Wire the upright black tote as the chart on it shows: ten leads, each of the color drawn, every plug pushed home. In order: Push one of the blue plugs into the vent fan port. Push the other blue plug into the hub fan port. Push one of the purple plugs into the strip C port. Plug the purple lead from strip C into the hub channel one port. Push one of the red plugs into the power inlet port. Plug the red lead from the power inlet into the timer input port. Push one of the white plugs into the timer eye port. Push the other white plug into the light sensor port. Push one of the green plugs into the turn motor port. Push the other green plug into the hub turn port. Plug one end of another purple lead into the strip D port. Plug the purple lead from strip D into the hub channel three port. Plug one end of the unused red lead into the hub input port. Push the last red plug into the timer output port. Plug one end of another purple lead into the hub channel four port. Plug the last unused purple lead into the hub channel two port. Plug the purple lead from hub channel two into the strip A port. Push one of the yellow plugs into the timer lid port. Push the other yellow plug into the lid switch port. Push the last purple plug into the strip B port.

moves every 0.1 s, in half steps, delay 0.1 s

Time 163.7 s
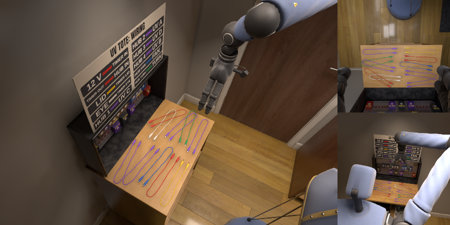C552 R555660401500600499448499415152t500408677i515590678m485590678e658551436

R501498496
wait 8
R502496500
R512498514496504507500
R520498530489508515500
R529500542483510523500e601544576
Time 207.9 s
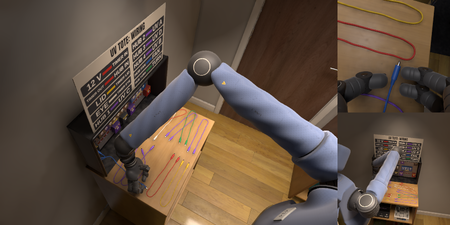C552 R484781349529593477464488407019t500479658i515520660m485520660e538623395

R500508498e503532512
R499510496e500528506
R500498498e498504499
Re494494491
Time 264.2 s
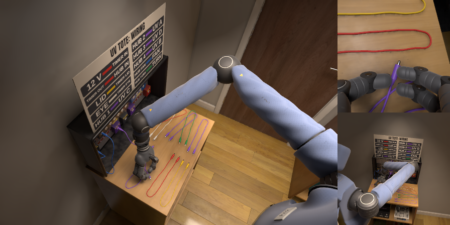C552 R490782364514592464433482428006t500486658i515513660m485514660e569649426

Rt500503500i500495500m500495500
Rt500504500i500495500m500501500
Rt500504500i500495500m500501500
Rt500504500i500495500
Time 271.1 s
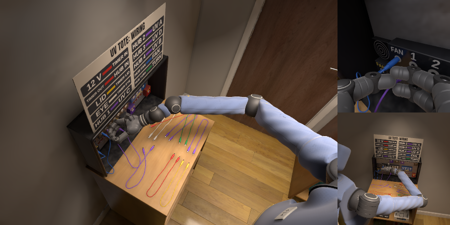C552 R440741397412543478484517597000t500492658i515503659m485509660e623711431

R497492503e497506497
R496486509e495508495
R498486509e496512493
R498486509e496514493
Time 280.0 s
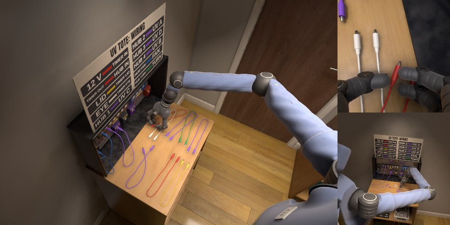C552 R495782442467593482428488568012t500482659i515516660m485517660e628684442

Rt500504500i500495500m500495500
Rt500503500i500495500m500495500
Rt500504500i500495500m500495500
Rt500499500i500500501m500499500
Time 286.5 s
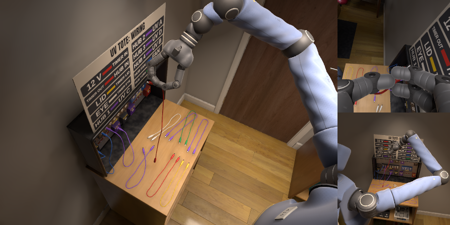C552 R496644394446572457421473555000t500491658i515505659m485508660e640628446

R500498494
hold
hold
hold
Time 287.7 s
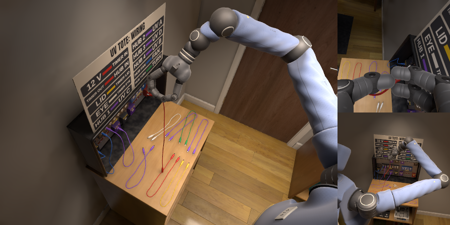C552 R496663394444574463423470557000t500491658i515505659m485508660e642635447

R512606547520516499500
R516596566522516499500
R517590576524518498500
R517590578526520498500
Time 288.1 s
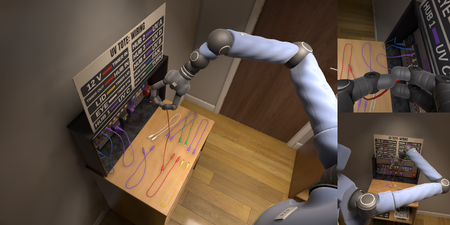C552 R499686406442579481429462560000t500491658i515505659m485508660e648643447

R517590576529520499500
R517588576529522499500e527526500
R517588578528522497500
R517586578528522497500
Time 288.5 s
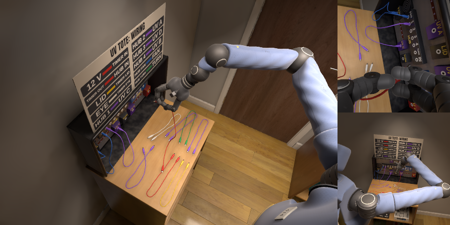C552 R502706424442581505438452561000t500491658i515505659m485508660e654649447

R515588579531522499500
R515588579531522499500e510538500
R517590578529522499500e507538496
R515588579527520500500
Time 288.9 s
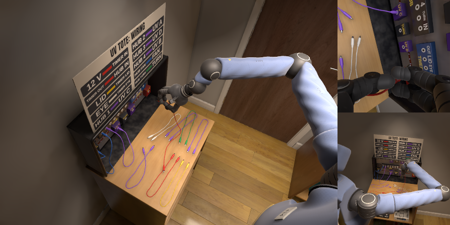C552 R506726442446579529446440559000t500491658i515505659m485508660e656656447

R515590577527518500500
R514590579527518500500
R502588584525518500500e494550493
R487580588521516501500e482542494
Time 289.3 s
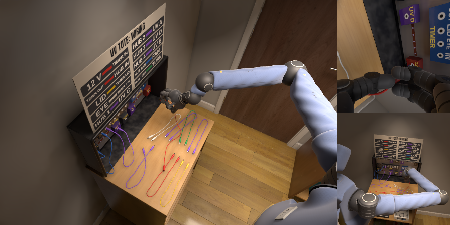C552 R509746460452572550453431555000t500491658i515505659m485508660e656667446

R465570589519514501500e460536496
R448562589516512500500e441536496
R443548584513508501500e441528496
R450540572e451522496
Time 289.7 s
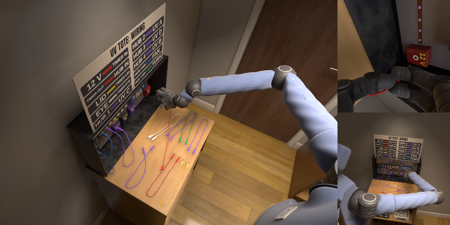C552 R501761480458566562457425551000t500491658i515505659m485508660e647674445

R462528555e462512497
R472516538e472512497
R486504518e485508498
R495496503
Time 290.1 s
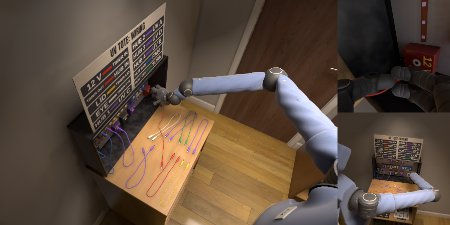C552 R494768492458565564458424550000t500491658i515505659m485508660e639677445

hold
hold
hold
hold
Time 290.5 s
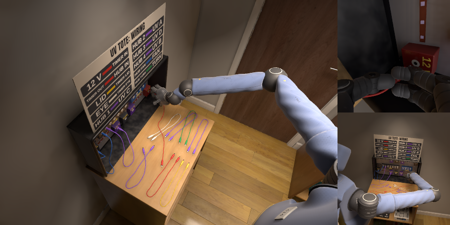C552 R494768492458565564458424549000t500491658i515505659m485508660e639677445

R498496499
hold
hold
R500496498
hold
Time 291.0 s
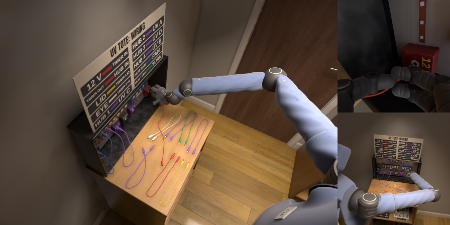C552 R493768492458565564458424549000t500491658i515505659m485508660e638677445

hold
R500496500500502502500
R499496504499508504500
R497496505497508505500
R495496503
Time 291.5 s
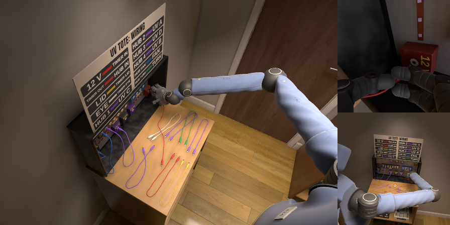C552 R493768493458564564461423551000t500491658i515505659m485508660e638678444

R494496501
R492496500
R492496500
R492496502
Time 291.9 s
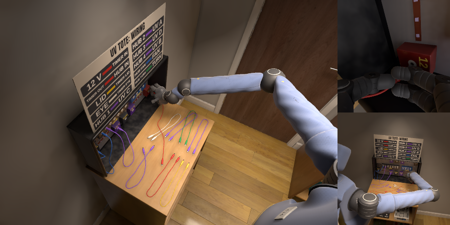C552 R492768494459564564462424552000t500491658i515505658m485507660e637679444

R501496498
R503494495
hold
hold
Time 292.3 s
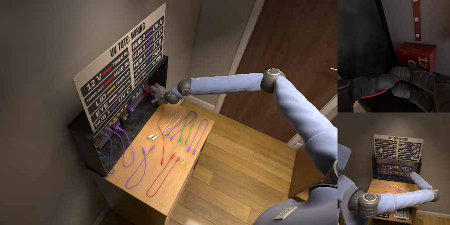C552 R492768494458564564462423552000t500490658i515505658m485508660e637679444

hold
hold
R495492495
R488488495499500502500
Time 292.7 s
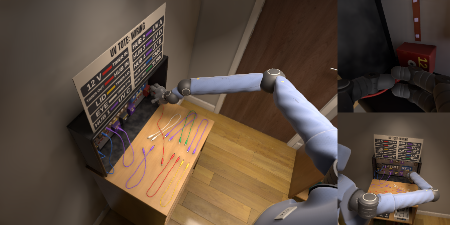C552 R492768494458564564462423552000t500490658i515505659m485508660e637679444

R490488492
R496490491
R497488488500502508500
R497486488500502516500
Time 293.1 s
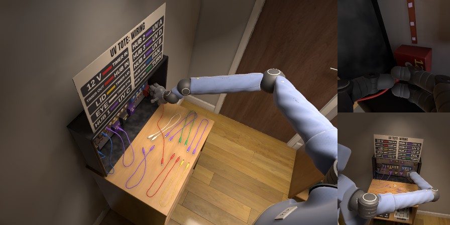C552 R491766493458564564464423553000t500490658i515505659m485507660e637679444

R497486488499502523500
R497488488500502525500t500504498i500499500m500497499
R496488491498502525500e531508499
R496488493498500525500t500505497i500498499m500497498e533508498
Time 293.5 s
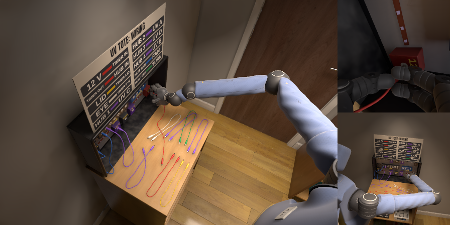C552 R490764491450557565477419554000t500490659i515505659m485507660e643681444

R496488493499500527500m500496498e530512497
R495490495498500525500t500506497i500498499
R489492499t500507496i500498499m500495498
R484494504500500506500m500495497
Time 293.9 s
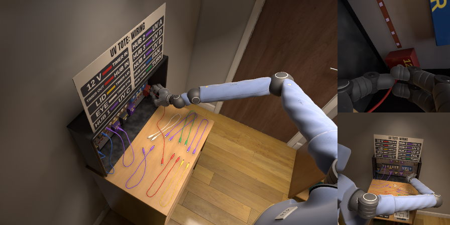C552 R490763490441550564492418556000t500490659i515504658m485508660e649683443

R483496506i500498499m500494497
R485496508t500508496i500497499
Ri500497498
Rt500509495m500493497
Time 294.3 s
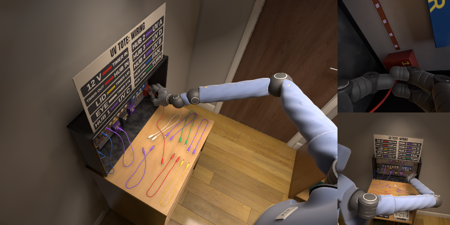C552 R488763491441549564493418557000t500490658i515503658m485508659e648684443

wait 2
R494494501t500508496i500499499m500494497
R498494500t500500498i500506501m500501499
R500494498t500492501i500515502m500509500
R503496497t500489502i500515502m500512501
R510496491t500489502i500512501m500513501
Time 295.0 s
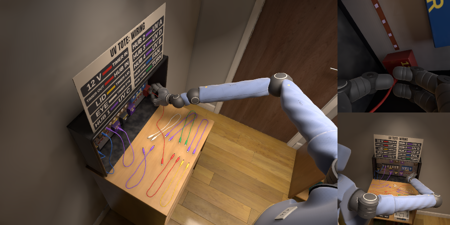C552 R488762491440549564493418556003t500486658i515511659m485512659e648684443

R517496487t500494500i500506501m500506501
R526488479t500498499e523494501
R537480468e535486501
R552468454499496494500t500501500i500501500e552478501
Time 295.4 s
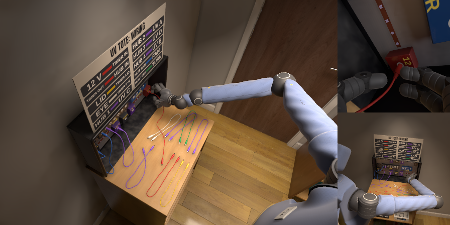C552 R493761488440549564493418556020t500478658i515519660m485521660e652683443

R562460441497490486500e560466501
R560454436492482475500e552454503
R552454429489476466500e532446506
R536456423485470458500e499440511
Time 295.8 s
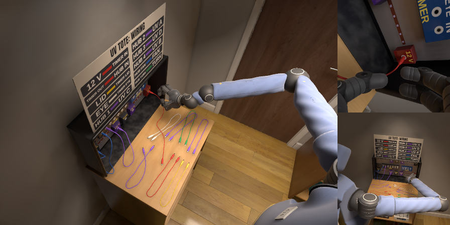C552 R505754475441558556478421558019t500479659i515520660m485520660e664676444

R520458417483466455500e468438514
R508462416480462453500e444438514
R498462416478458454500e432436515
R496462419477456456500
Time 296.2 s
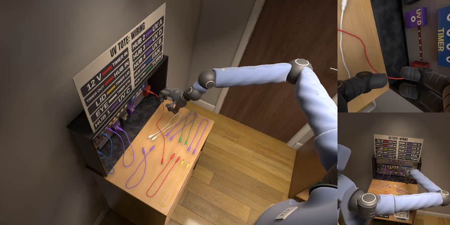C552 R509746457449579534442439554019t500479659i515520660m485520660e661664446

R494462417475454459500
R493464415474452463500
R493464415473450467500
R492464411472452470500e415436498
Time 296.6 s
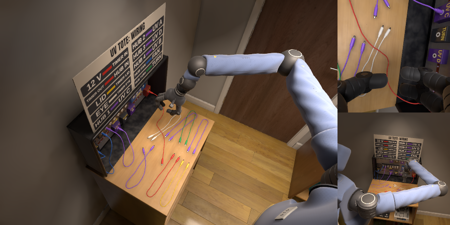C552 R509740439466594505413466536019t500479659i515520660m485520660e646653448

R491464407471454474500e414402493
R491462414474460480500e423402488
R495466421478466485500e433430486
R496472435483474490500e448462488
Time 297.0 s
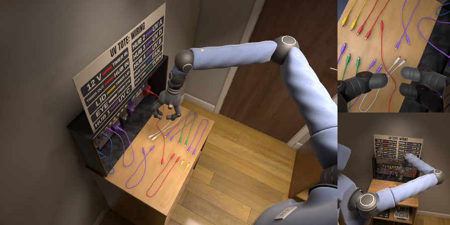C552 R507734421483596479402485511019t500479659i515520660m485520660e630636446

R497482453488484493500e463472491
R498490474493492496500
R499492488
hold
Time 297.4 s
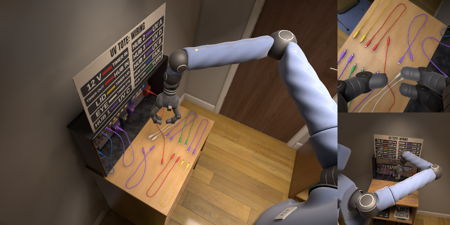C552 R507731412490595471401490501019t500479659i515520660m485520660e623629444

hold
R500516485500498498500
R500538473500496498500
R501562461498492499500
R501574452495488497500e473542500
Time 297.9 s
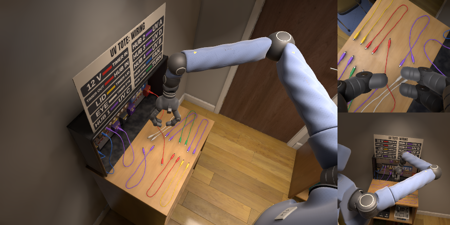C552 R507735410491595470400491500019t500479659i515520660m485520660e621631444

R502588444495484497500e465546499
R501592440495484497500e460550496
R503596437493484498500
R503596439493484498500
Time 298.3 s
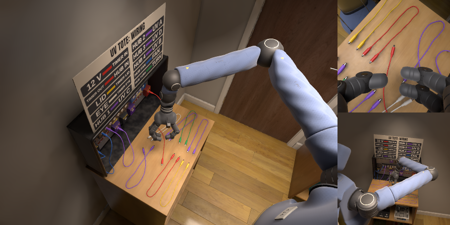C552 R508753399497594466401493489019t500479659i515520660m485520660e613640444

R501584446495488497500
R502574452498492499500e465544492
R503558462e480538495
R503538472e491532498
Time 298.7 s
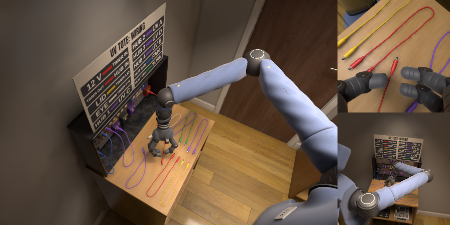C552 R508771388502593462402495481019t500479659i515520660m485520660e605652442

R502516485e496514499
Re498506500
hold
hold
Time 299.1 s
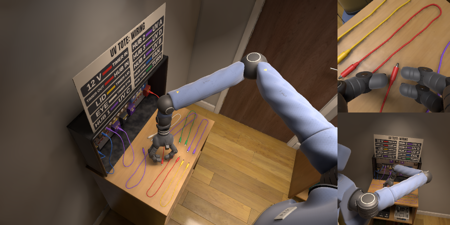C552 R509778384502593462402494480019t500479659i515520660m485520660e603655441

hold
R500502500500498500500t500503499i500498499m500498499
R500506502t500502500i500498500m500497500
R500508502t500503499i500497499m500497499
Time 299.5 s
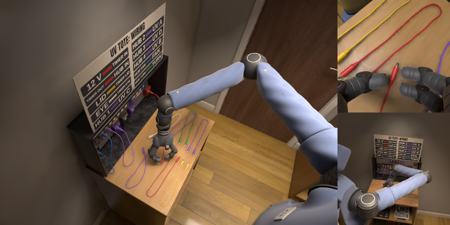C552 R509778384503593462402494480018t500479658i515520660m485520660e603656441

R500508500t500506497i500495498m500495498
R500508498t500501500i500499500m500499500
R500508498t500498501i500501501m500501501
R500508498
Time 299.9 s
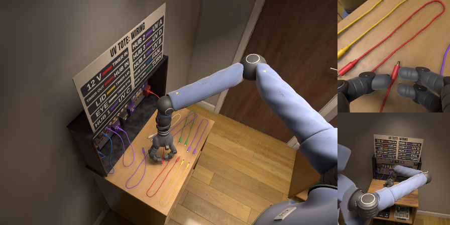C552 R509781385503592462402494479009t500484657i515516658m485516659e603657441

R500508498
R499508496
R501496498
hold
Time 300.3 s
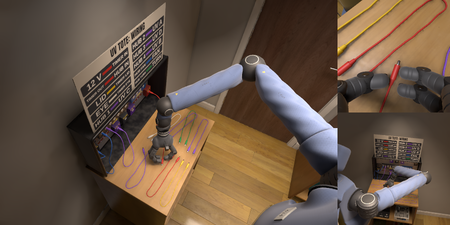C552 R508782385503593462402494479014t500481658i515518660m485517658e603658441

hold
hold
hold
hold
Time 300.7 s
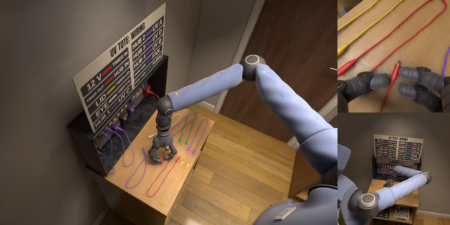C552 R509782385503593462402494479014t500481658i515518660m485518660e603658441

Rt500505500i500495500m500496500
hold
Rt500505500m500495500
Rt500504500i500495500m500496500
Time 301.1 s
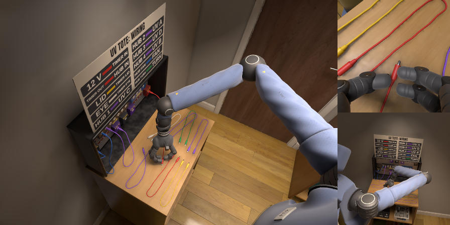C552 R509782385503593462402494479007t500485658i515514660m485514660e603658441

Ri500495500m500496500
Rt500503500i500495500m500496500
Rt500504500i500496500m500496500
R499500496t500499500i500501500m500501500
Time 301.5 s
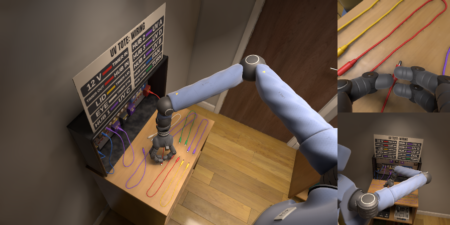C552 R509782385503593462402494479000t500488659i515509660m485510660e603658441

R499500496t500502498i500499499m500498499
Rt500506495i500496497m500495497
Rt500508495i500494497m500494497
hold
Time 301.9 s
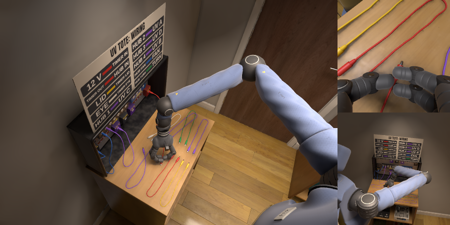C552 R508782385503593462402494479000t500490657i515506658m485509659e603658441

R500498498t500504498i500498499m500496499
R500498498t500502499i500500501m500498500
hold
R501500498m500497500
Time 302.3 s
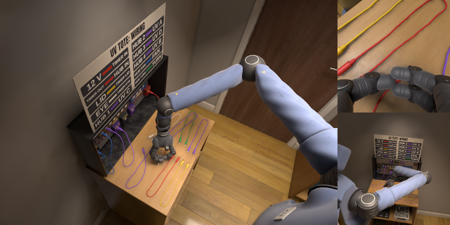C552 R508782385503593462402494479000t500491657i515505658m485508658e603658441

Ri500499500
Rt500503499
Rt500504498i500498499m500496499
Rt500505497i500497498
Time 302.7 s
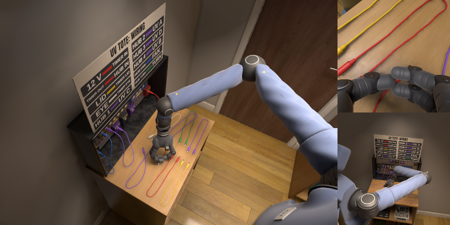C552 R508782385503593462402494479000t500491657i515505659m485508659e603658441

Rt500506496i500496498m500494498
Rt500507496i500495498
Rt500508495m500493497
Ri500495498
